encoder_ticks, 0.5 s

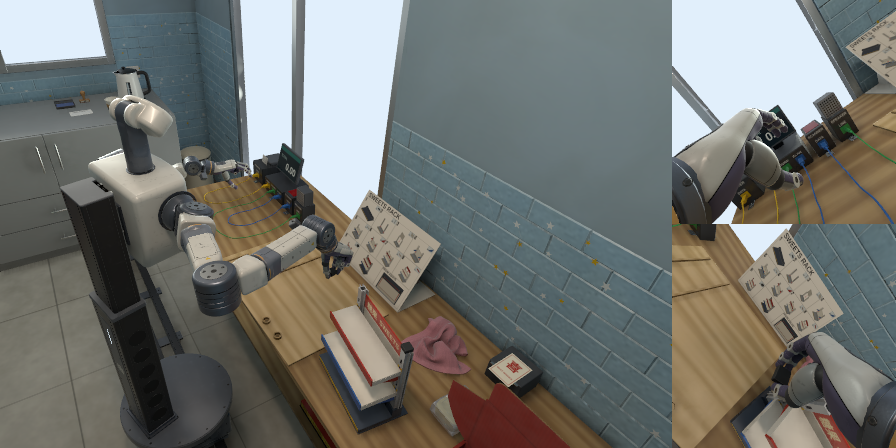R joints 75 118 -73 121 96 -57 -2, 339 -523 283, -8 -6 -99, 99 7 -9, 21, tips 15 27 124, 24 63 125, 6 62 125, -10 42 56, -22 41 51. L joints 8 42 -9 112 54 -34 -4, 588 240 191, 53 -31 -79, -73 32 -61, 70, tips 15 -5 125, 24 -89 126, 7 -89 125, -10 -40 66, -22 -39 60. Torso joints 743. Base. Camera -458 -1179 1176, 64 52 -57, 67 -74 6
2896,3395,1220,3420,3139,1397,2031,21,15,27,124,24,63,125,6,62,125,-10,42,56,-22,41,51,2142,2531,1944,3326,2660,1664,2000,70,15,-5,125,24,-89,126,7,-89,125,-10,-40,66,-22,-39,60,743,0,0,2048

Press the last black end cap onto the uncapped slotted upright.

2904,3390,1288,3305,3088,1346,2189,6,17,46,119,22,54,122,5,52,121,-11,42,57,-21,41,52,2142,2531,1943,3325,2660,1665,1999,70,15,-4,125,24,-89,126,7,-89,125,-10,-40,66,-21,-39,60,743,0,0,2048
